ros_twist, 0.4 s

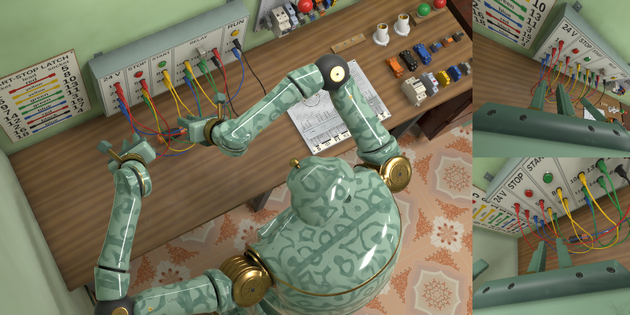R 525 98 1094, 73 16 -66, -14 -91 -38, 21. L 543 258 1138, 65 -37 -66, -12 -91 39, 21. Base. Camera 17 493 2606, 21 -27 -94, -60 -79 10

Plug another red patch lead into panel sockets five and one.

finished: true
